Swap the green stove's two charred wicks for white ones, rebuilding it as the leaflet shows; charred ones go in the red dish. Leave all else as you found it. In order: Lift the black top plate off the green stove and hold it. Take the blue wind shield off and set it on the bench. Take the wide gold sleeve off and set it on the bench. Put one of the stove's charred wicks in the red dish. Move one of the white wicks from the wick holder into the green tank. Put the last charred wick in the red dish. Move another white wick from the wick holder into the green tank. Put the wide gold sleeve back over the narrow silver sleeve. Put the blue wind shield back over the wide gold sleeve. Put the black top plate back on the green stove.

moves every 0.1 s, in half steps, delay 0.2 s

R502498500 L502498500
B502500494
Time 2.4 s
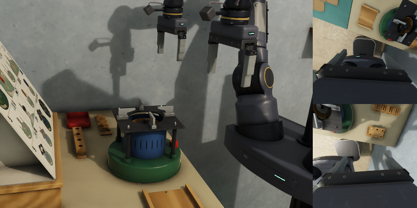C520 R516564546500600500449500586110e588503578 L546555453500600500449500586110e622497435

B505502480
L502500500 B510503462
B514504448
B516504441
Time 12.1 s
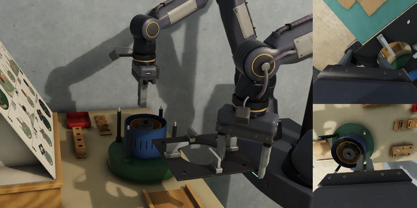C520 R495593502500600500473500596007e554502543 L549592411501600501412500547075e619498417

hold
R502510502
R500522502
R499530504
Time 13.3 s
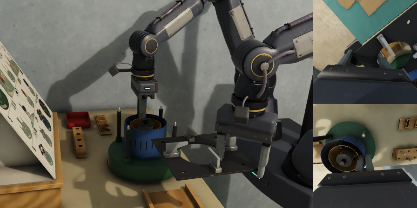C520 R495605502500600500473500596007e550504540 L549592412501600501412500547075e619498417

hold
R502498502500500500493
hold
hold
hold
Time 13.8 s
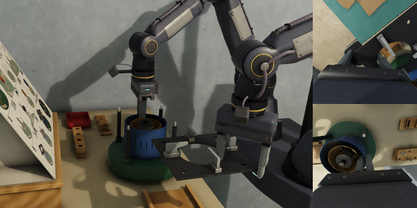C520 R495605502500600500473500596002e550504540 L549592412501600501412500547075e619498417

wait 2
R500488502
R500472502
R502444502
R502422500
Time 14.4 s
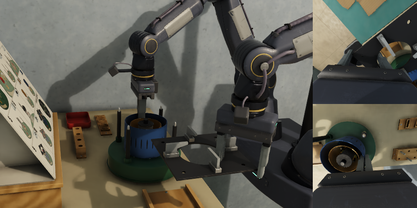C520 R495603503500600500473500596002e551503540 L549592412501600501412500547075e619498417

R502404500
R497394496
R488402480
R477414459
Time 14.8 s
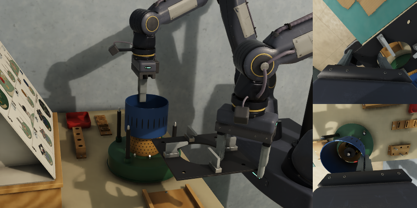C520 R495584502500600500473500596002e556501544 L549592412501600501412500547075e619498417

R465438437
R454452419
R448470410
R446482408
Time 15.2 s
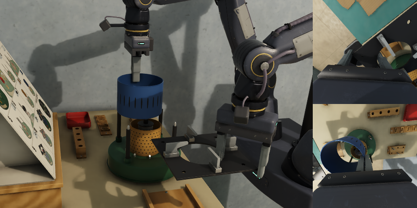C520 R487569489501600501473500596002e551504535 L549592412501600501412500547075e618498417

R446496408
R449510413
R457534428
R466556443
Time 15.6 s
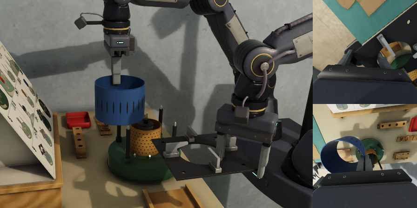C520 R475568470501600501473499596002e538517516 L549592412501600501412500547075e619498417

R477580461
R486596480
R495604495
R500608500
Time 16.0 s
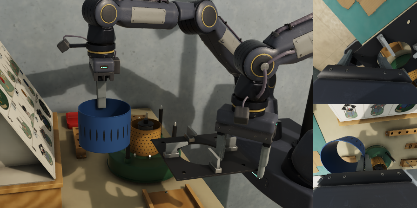C520 R470585460500600501473499596002e532527508 L549592412501600501412500547075e619498417

R502608502
R503598504
R503578504
R502552502
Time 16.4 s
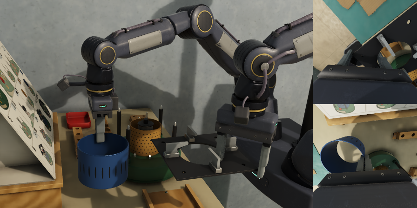C520 R470608460500600501473499596002e529530507 L549592412501600501412500547075e619498417

R502532502
R500522502
R500510502
hold
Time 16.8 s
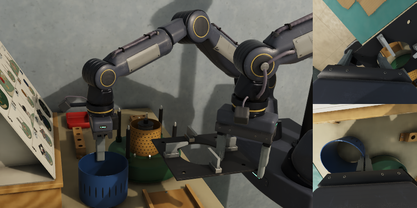C520 R470617460500600500473500596002e528533506 L549592412501600501412500547075e619498417

hold
R500498502
hold
hold
R502498502
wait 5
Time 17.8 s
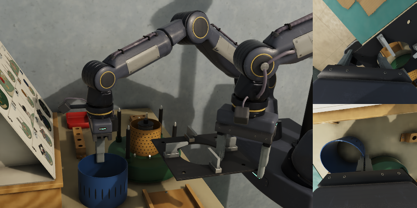C520 R469617460500600500473500596002e527533506 L549592412501600501412500547075e619498417

R502498502500500500514
R502500502
hold
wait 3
R503490504
